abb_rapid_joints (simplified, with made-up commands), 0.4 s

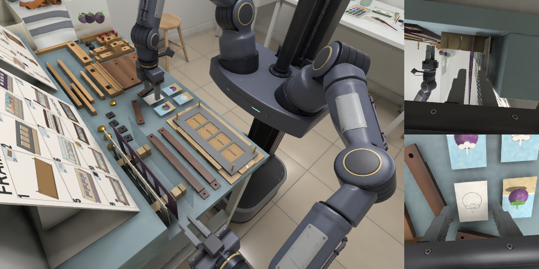R joints 8 34 -6 118 -36 28 19, 389 -276 42, 0 0 -100, 0 100 0, 60. L joints 36 82 37 38 13 87 -114, 612 206 71, -1 -97 -26, 100 0 -3, 16. Torso joints 538. Base. Camera 742 344 634, -47 -44 -77, -74 67 7
T_ROB_R: MoveAbsJ [8.2,34.3,-6.4,117.8,-35.8,27.9,18.6], v10, fine, tool0;
T_ROB_R: g_MoveTo 59.7;
T_ROB_L: MoveAbsJ [36.4,82.3,37.3,38.2,12.6,87.2,-114.0], v10, fine, tool0;
T_ROB_L: g_MoveTo 15.6;
Set_torso [537.9];
Set_base [0.0,0.0,0.0];

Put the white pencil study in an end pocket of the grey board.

T_ROB_R: MoveAbsJ [8.2,34.5,-6.5,117.8,-35.9,27.7,18.7], v10, fine, tool0;
T_ROB_L: MoveAbsJ [36.3,82.0,37.3,39.1,12.7,86.4,-113.8], v10, fine, tool0;
Set_base [0.2,0.0,0.0];
